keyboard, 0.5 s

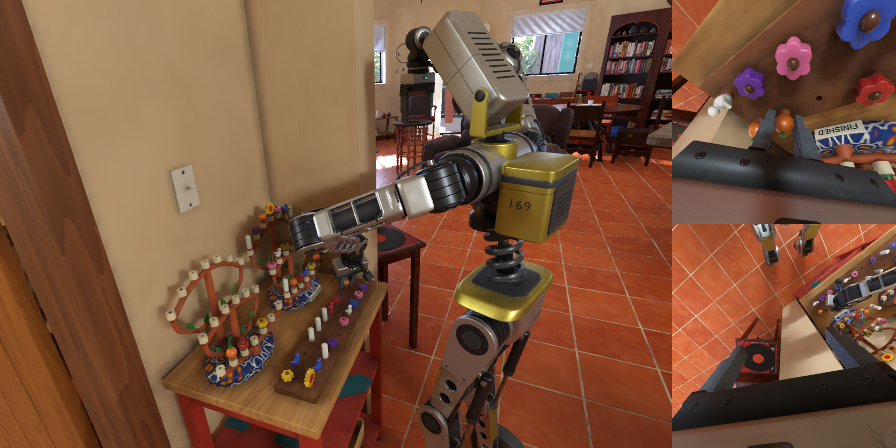R 240 128 1142, 0 100 0, -72 0 -69, 110. L -4 653 1062, -17 91 38, -91 0 -41, 25. Base. Camera 1456, -2 38 92, 100 6 0

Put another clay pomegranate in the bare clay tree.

L> a37 r61 s38 x3
